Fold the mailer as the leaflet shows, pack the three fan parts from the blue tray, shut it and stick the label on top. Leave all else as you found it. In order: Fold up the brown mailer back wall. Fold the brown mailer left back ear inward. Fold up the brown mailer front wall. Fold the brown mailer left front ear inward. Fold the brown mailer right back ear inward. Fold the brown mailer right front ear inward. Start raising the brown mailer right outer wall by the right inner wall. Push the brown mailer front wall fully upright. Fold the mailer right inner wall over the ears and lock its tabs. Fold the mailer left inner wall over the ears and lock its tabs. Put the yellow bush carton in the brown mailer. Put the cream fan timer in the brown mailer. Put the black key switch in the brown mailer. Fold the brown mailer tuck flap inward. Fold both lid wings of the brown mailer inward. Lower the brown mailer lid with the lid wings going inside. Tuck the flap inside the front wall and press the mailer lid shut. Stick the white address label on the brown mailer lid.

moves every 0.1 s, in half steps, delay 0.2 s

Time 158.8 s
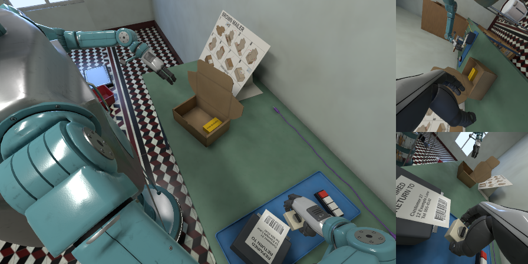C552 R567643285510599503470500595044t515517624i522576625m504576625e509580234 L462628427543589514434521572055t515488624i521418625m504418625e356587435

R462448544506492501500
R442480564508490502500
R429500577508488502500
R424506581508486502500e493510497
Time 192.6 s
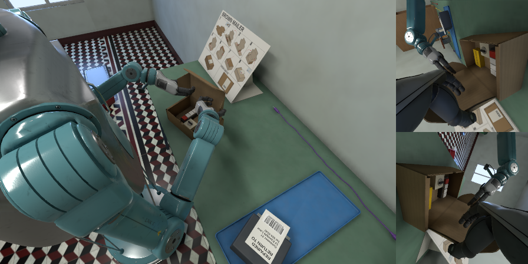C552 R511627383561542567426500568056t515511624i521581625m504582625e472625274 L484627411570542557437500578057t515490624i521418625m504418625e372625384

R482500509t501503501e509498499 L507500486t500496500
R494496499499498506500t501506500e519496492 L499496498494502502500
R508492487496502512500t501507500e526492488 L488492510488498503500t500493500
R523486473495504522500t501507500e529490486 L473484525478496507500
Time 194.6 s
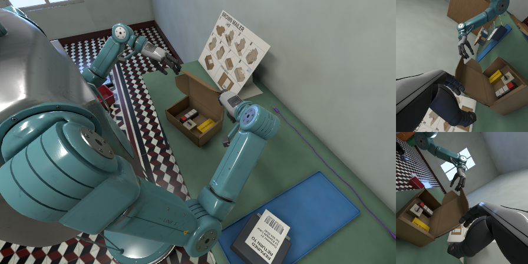C552 R523615366501590543464460584054t515512625i521581625m504582625e496615278 L468615425543590497418541541055t515488624i521418625m504418625e380619406

R520504523491508537500 L523504516463490512500
R516508528491510537500 L529508515464490514500
R515510531491510537500 L532510513464492511500e543492508
R515512531491508537500 L534512511464492511500e544492505
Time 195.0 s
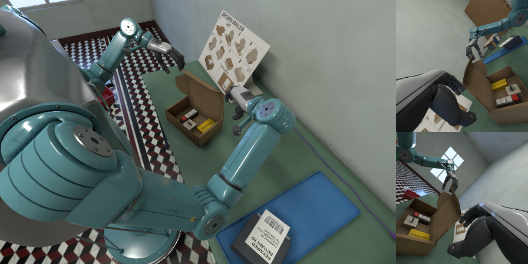C552 R527616370478590538480458589054t515512625i521581625m504582625e500612285 L473616428536590476413542525055t515488624i521418625m504418625e387617410

R514514532491508537500 L534514511464492511500
R507518533491508537500 L532518505465492513500
R496520534491508534500 L532520494467492512500
R484522530492508529500e496500519 L530522480470492510500
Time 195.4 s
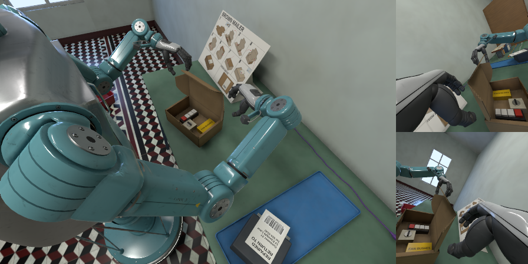C552 R528618377456583533497461592054t515512625i521581625m504582625e503609294 L479618429531584454408539509055t515488624i521418625m504418625e395615411

R476522525494506523500e493504504 L525522472476494506500
R482516516497504514500e496504498 L515516479488496503500
R493506507
hold
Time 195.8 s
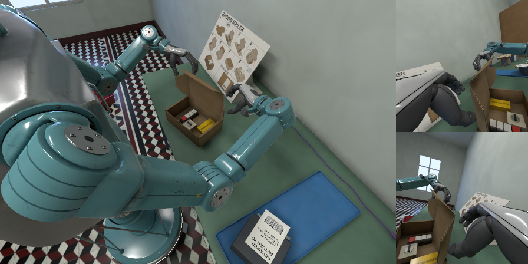C552 R524622382444576532507466594054t515512625i521581625m504582625e502609296 L484622424529576442406535499055t515488624i521418625m504418625e399616408

L498500501500500500500
hold
R493500500 L499500496
R482500502498500501500 L499500484499498503500
R470500505498498501500 L499500469e478508493
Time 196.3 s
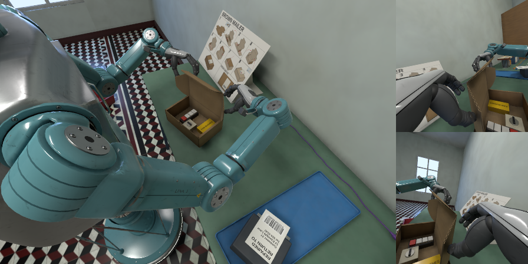C552 R524622382444576532507466594054t515512625i521581625m504582625e502609296 L484622424529576442406535499055t515488624i521418625m504418625e399617408

R461500506502498499500 L500500460499500498500e475510490
R457502504508498497500 L500502457502502492500e478512481
R460506500514496496500t501501499e481520474 L499506458505504485500e479514475
R464510492521492491500e483518466 L490510463507506478500e466514481
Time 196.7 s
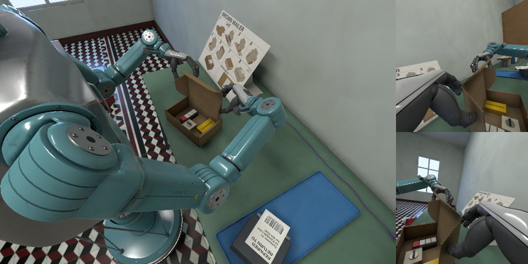C552 R516622383444576533506464593056t514511625i521581625m504582625e498612294 L484623417530576442407536499056t514489624i521418625m504418625e395619405

R468514480528490489500t502502499 L480514470509510473500e456514481
R469518475533488488500 L473518473510512467500t502499500
R470520472533488488500t502501500 L471520474510514465500
R474524474532486486500t502501501 L473522473511516466500t502498500
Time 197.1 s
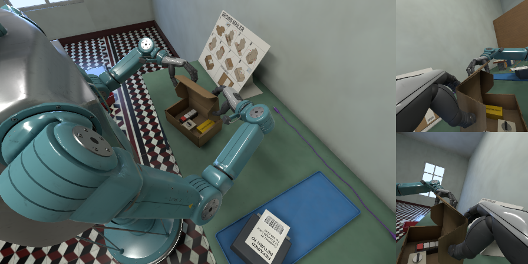C552 R510624381447574541498450587055t514511624i521581625m504582625e493616288 L482624411538574445413549506056t514489624i521418625m504418625e387621401

R475528476532482486500i500500501 L475528476513518468500
R478530476529480486500 L476530478512520471500t502498501i501501501
R479530478529478486500 L477530479512522471500e489502498
R480530480526478485500 L479530483513522472500
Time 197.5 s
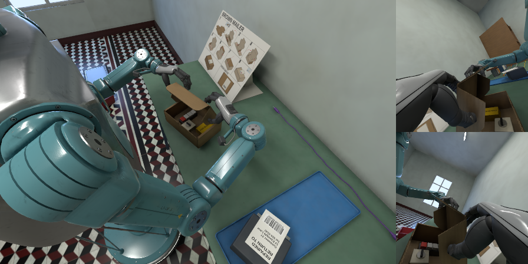C552 R505630375448568552481431570056t515511624i521582626m504582625e487620285 L476630405550568446431569523056t515489624i521417625m504418625e383624395

R484528482523480485500 L480528484514520477500t501498500
R489520486517484489500 L485520488511516483500
Ri500499499
R497502499502496499500t500502500 L499502498501504497500t500498500i500502499
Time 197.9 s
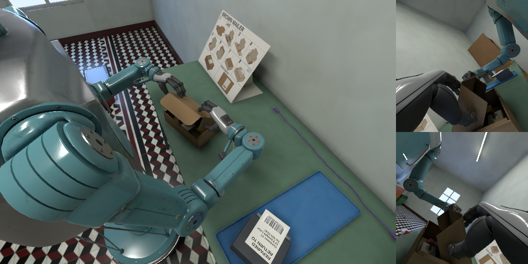C552 R501635372448564556466424556056t516511624i521582626m504582625e487620286 L472635402553564445446576536056t516488625i521417626m504418625e382624396

hold
R498500501500500500500 L500500500500500500500t499498500i500502499
R500500500i501499500 Li500502500
R506498494498502501500 L493498507
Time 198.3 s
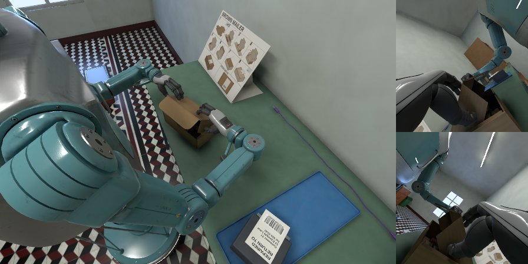C552 R501635371447564556464423553055t516511624i521582625m504582625e487620286 L472635402553564444449577539055t516488625i521418625m504418625e382623396

R511498491 L487490516498498501500
R507498493 L476470522498496504500t499498499
Rt499500500 L465448523498496504500t499500499
R502500499 L453424509t500501500i500499500
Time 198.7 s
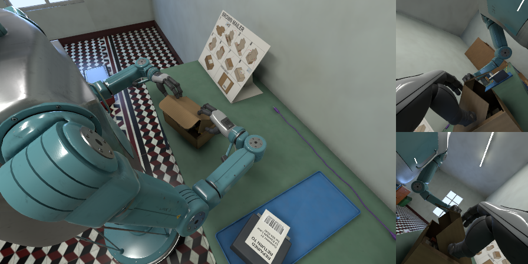C552 R502635370447564556465424554054t516513624i522582625m504582625e488619285 L469632405553564445447576537053t515487625i521419625m504418625e380623397

Rt500499500 L449414488500496500500t500502500
Rt500499500i499499501 L460426464503486498500
L473446448508474495500
L486460438511468491500
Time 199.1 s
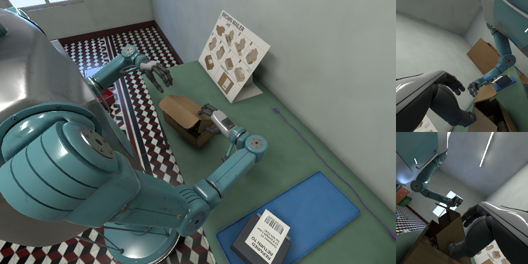C552 R503635370447564556465424554055t515512624i521582626m504582625e488619285 L459615402557565450444575534055t515488624i521419625m504418625e370623396

Ri500499500 L495468434511468491500e447502415
L524484430507478493500e471500440
L554498425502490496500e499502472
Ri500499499 L571510425e522506493
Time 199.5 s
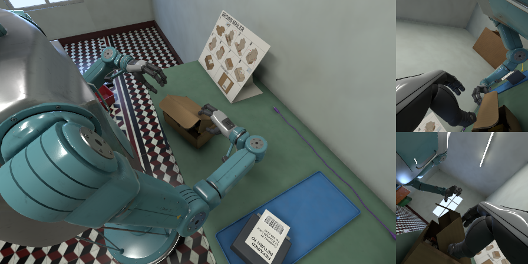C552 R502635370447564556465424554055t515512624i521582626m504582625e488619285 L460610390568565466442576529055t515488624i521419625m504418625e360623380

L572516431e527506509
L559524447500500500500e524506508
R500498500 L542530466e517504511
R504490499497504502500 L531530478e510502515
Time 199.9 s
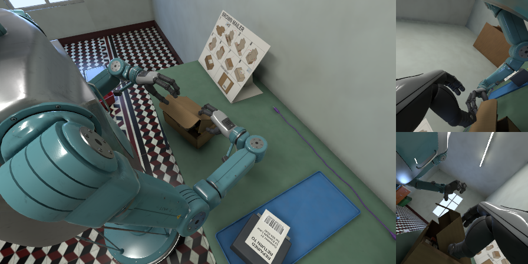C552 R503635370447564556465424554055t515512624i521582625m504582625e488619285 L475614376569564467442576528055t515488624i521419625m504418625e365625380

R511480498493506504500i501499500 L522526486e508500512
R518464498487512509500 L513514494
R527448501480516513500 L505506497
R532444508474520515500i500501500
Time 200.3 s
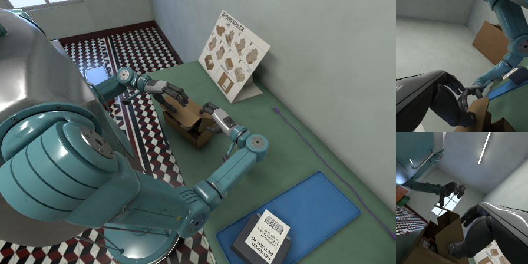C552 R505631370448565555470426559054t515512624i521581625m504582625e488619284 L479618373569564467442576528055t515488624i521419625m504418625e367625382

R531448515471520514500
R526462521472516509500
R520476527474510500500 Lt500501501
R513496535478500488500
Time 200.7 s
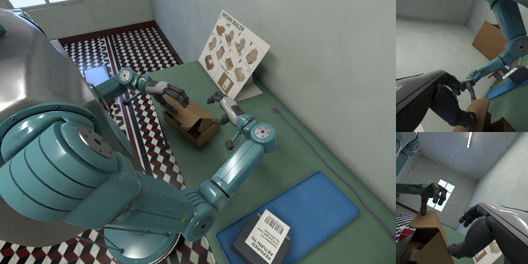C552 R511620373449572547485439578055t515512624i521582625m504582625e493617283 L479618373569565467442576528054t515488624i521419625m504418625e367625382

R507512541480492480500
R501524545481486474500
R497530547482484469500
R496532548482482469500
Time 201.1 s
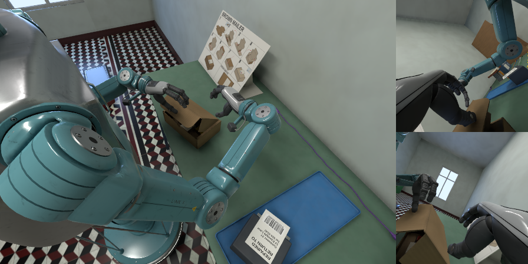C552 R513623380456583534475452584055t515512624i521582625m504582625e500611290 L479618373569565467442576528054t515488625i521419625m504418625e367625382

R497534547482482469500
R497532547482482469500 Lt500502499
R497532547482482469500
R496532548482482469500
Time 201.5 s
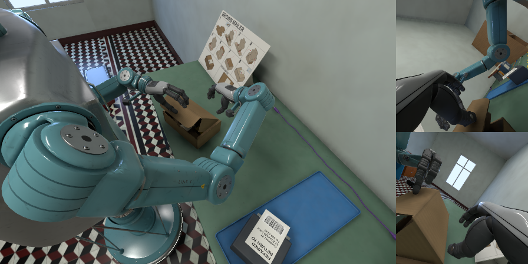C552 R513631390476596516453474584055t515512624i521582625m504582625e504605302 L479618373569565467442576528055t515488624i521419625m504418625e367625382

R494536547482482469500
R494542542483484470500
R492550532486486475500
R487556513493492485500
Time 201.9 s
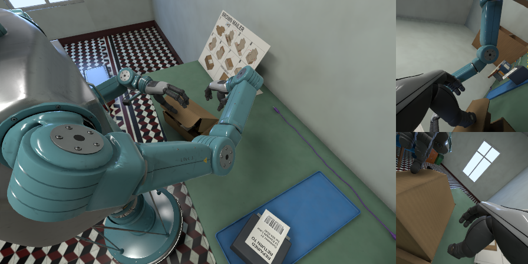C552 R512638398493600503440493580055t515512624i521582625m504582625e504597315 L479618373569565467442576528055t515488624i521419625m504418625e367625382

R484558494498496494500
R488540489
hold
Lt500501501
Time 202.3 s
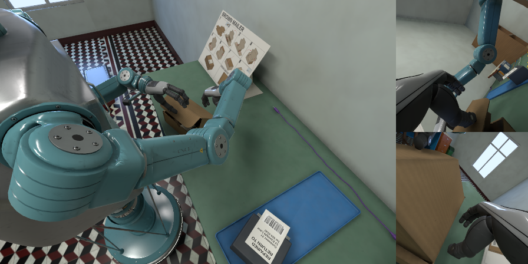C552 R510649398500600500437500577055t515512624i521582625m504582625e501598317 L479618373569565467442576528055t515489624i521419625m504418625e367625382

hold
hold
hold
R494500494 L503504501t500496500i500504500m500504500
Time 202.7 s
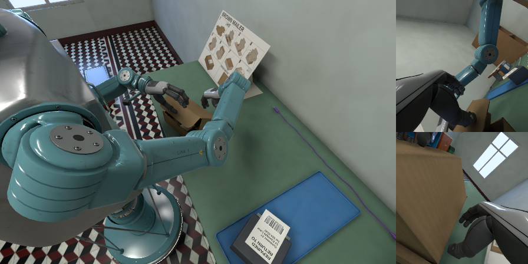C552 R510649398500600500437500577055t515512624i521582625m504582625e501599317 L479618373569565467442576528055t515489625i521419625m504418625e367625382

R491500489 L505510504
R491500489 L506520506m500504500
L507530507t500497499i500502500m500501500
L509538506t500493499i500505500m500502500
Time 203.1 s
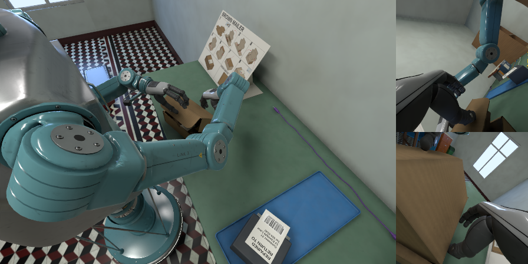C552 R509649397500600500437500577055t515512624i521582625m504582625e501600314 L480620374569565467442576528047t516484625i521422625m504422625e367625382

L510540508t499501500i500501500m500501500
L513536508i500499500
L512530511t497508501m500499500
L510518508t497508501
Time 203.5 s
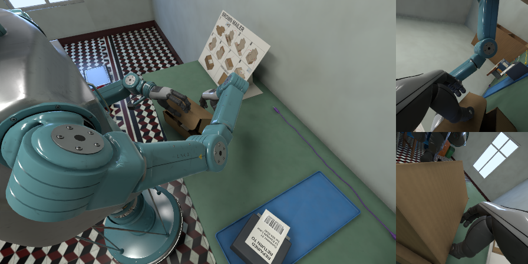C552 R508649397500600500437500577055t515512624i521582625m504582625e501600314 L482628375569565467442576528041t518479624i521424625m504423625e368625382

Lt496508500
Lt496507500
Ri500500501 L501502502t495505500
Rt501499500 Lt495504500
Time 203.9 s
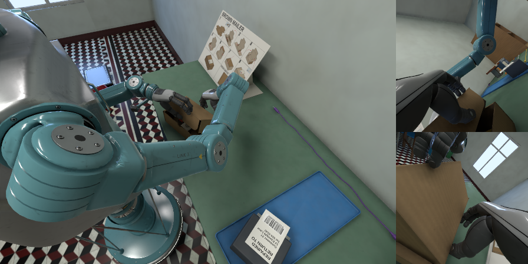C552 R508649397500600500437500577055t515512624i521582625m504582625e501600314 L482629376569565466442576528047t517484624i521423625m504422625e369625383

hold
L501500502t495503500m500501500
L500508500
L497526499t494502500
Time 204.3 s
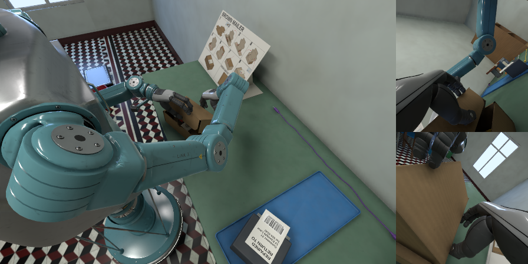C552 R508648397500600500437500577055t515512624i521582626m504582625e501600314 L482630376569565466442576528048t516485625i521423625m504422625e369625383

Rt501499500 L496538498497500502500t497501500i500501500
Ri499499499 L494538499491500508500t499495500i500503500
L497536502485500517500t501492499i499504500m500502500
R499502498 L498532508479500526500
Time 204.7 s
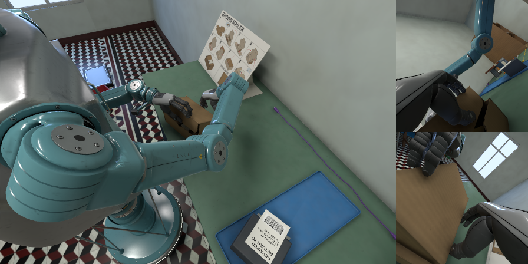C552 R508648397500600500437500577055t514512624i521582626m504582625e501600314 L481635375567565464440576526049t515485625i522423625m504421625e368625381

Ri501499500 L502526511475498531500
Rt504499500 L501522509473498532500t499504500i498499500m500502500
L501520509471496533500
Ri502499500 L501518509471496533500m500503500e512502507
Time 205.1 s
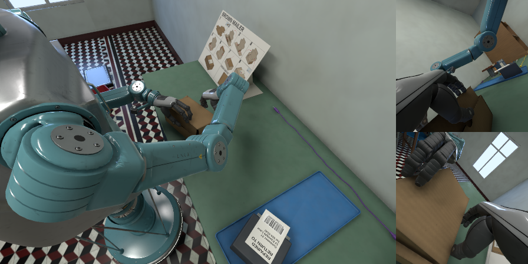C552 R509648397500600500437500578055t513512624i519582625m504582625e501600315 L480640374554569451427567514041t516479624i523425626m504420625e369625384

Rt504499500i502499500 L499518503473498532500i497497500m500504500
Ri502500500 L496526498474498529500i499499500
L496528498479498523500
L499524498489500512500i501501500m499504499
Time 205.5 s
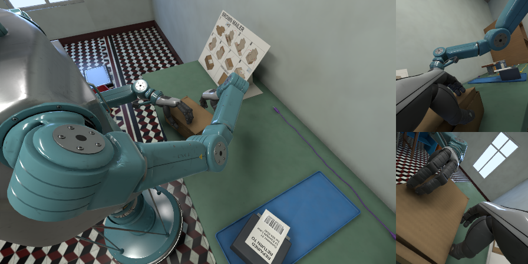C552 R508649397500600500437500577055t516511624i521581625m504582625e501601314 L479644374540568439414552501047t515483624i520422626m504421626e372625386

L499516498
Ri500501501
Rt500500501 Lm499505499
hold
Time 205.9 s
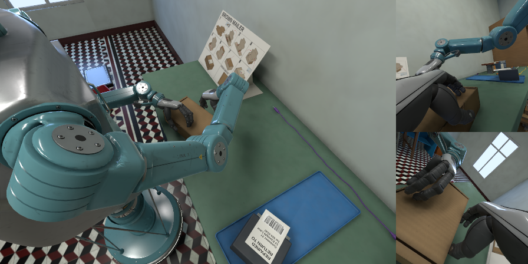C552 R508649397500600500437500577056t517511624i522581625m504582625e501601314 L479647374537566435412548499047t515483624i521423626m504421625e373625386

Lm499506499
R501496502t499503500i499498500m500498501 L499506498t500498501i500503500m499505500
R506474506500502500500t499508499i499492499m500492500 L499492498t500492500i500509500m500509500
R514450510500504500500t499511499i500489499m500488500 L498474501502500503500t500488500i500512500m500512500
R519436511503508498500t499511500i500488500m500488500 L493462514508504502500i500506500m500512500
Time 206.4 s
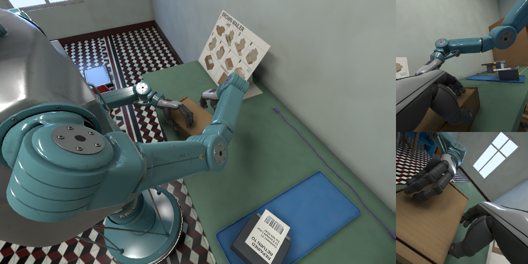C552 R509645397500600500437500578046t516516625i521577626m504577625e502600315 L479646374537567435412547499037t515479625i521428626m504426625e372625386

R522438507507514496500t500503500i500499500m501500500 L486460530519508500500t500496500i500505500m500505500
R519460497511524495500t501510498i500493499m501498499 L480468546528512499500t500497500m500504500
R517484489516532492500t500501500i500497500m500497500 L476476554533514500500t501496499i500506499m500501499
R513500484518534491500t500503500i500496500e504534433 L472482556536516500500t500499500i500501500m500502500
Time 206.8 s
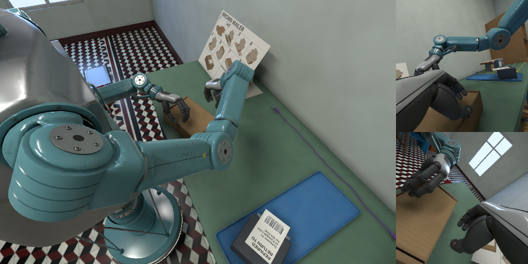C552 R513635399502600504445498584032t515524624i521571625m504572625e504599312 L476639380534574442412547509023t515472624i521435626m504434625e371623394

R511500483518534491500t499499500i500501500m500499500e504528433 L472482556538516499500
R511500483518534491500t500511498i500493498m500498499 L473482558538516499500t500501500
R512500485518534491500t500501500i500499500m500499500 L472482556536516500500
R513500484518534491500t500503500i500498500 L472482556536516500500
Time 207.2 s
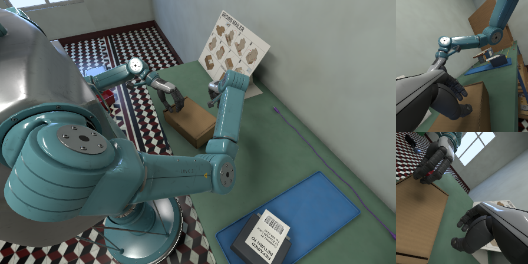C552 R516635396512598515467489594024t515528624i521566625m504568625e504606299 L470636392528587460414541530020t515471624i521436626m504436625e369619406

R513500484518534491500t501508498i499494499m500496499 L472484556536516500500
R512500485518534491500t500498501i500502501m500500501 L472484556536516500500
R512500485518534491500i500503501m500500501 L472484556536516500500e488472536
R512500485518536491500 L471484555536516500500e487474532
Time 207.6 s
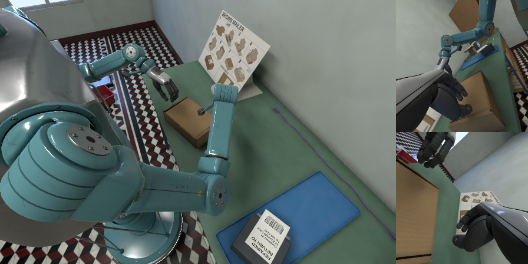C552 R519634393523594524490478597014t516534623i521561624m504565625e498613291 L464633405525595482419531549020t515471624i521436626m504436625e366612416

R512500485518536491500 L473486551533514500500
R512500485520534490500 L478490540526512500500
R513502487517534489500t500499500e442526488 L485492529519508500500
R513502487517534489500e455518489 L492496517512504500500
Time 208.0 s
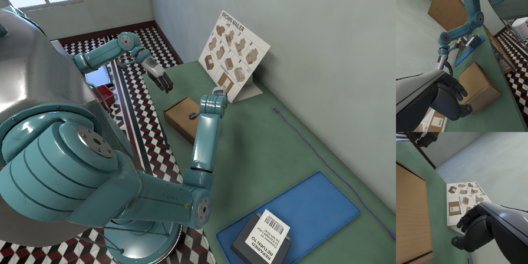C552 R522634389537588530515463592023t515528624i521566626m504566626e487620286 L458630417524597503425517564020t515471624i521436626m504436625e363607422

R513500487517536489500e464514488 L497498509506502501500
R512502485517536489500e466512491
R513500487518534491500e466512496
R511500488518534491500e468510502
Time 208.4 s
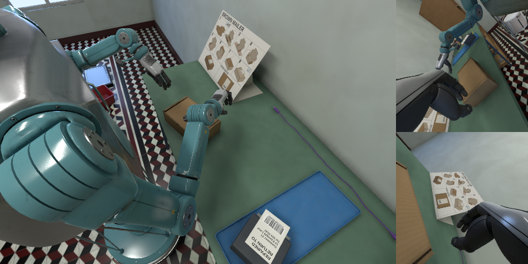C552 R526634387550582529534451580023t515527624i521566626m504566626e479623284 L457629419524597506426514566020t515471624i521436626m504436625e363605423

R511502488517536489500e473508506
R513500487518536488500e479504509
R513500487520534490500e488502510
R514500489518534491500e497498514
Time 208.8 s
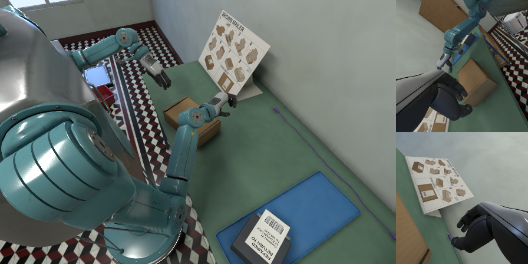C552 R528634384561575526546440565023t515527624i521566626m504566626e473625285 L457629419524597506426514566020t515471624i521436626m504436625e363605423

R514500489518536491500e509496521
R514498489518536491500e515494523
R514498489518534491500e507496529
R514498489518534491500e492496536
